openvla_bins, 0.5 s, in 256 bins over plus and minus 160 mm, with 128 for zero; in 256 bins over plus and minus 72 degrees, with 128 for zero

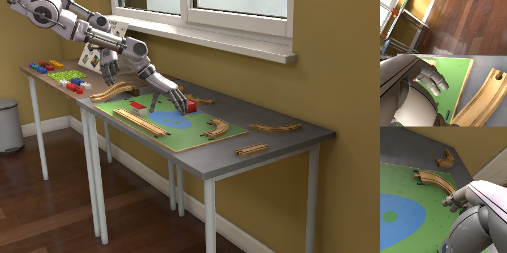R -77 -58 1716, 4 94 33, 98 3 -20, 96, tips 15 -12 123, 26 105 124, 5 106 125, -16 106 122, -40 102 103. L -341 -201 2138, 29 90 32, 2 -34 94, 57, tips 15 -11 124, 24 -83 126, 5 -83 125, -11 -40 66, -27 -38 59. Base. Camera 1332, -4 -94 -33

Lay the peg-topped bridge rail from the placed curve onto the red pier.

128 128 128 128 128 128 255 128 128 128 128 128 128 128 128 128 128 128 128 128 128 128 123 143 139 128 101 110 152 128 128 128 128 128 128 128 128 128 128 128 128 128 128 128 128 128 128
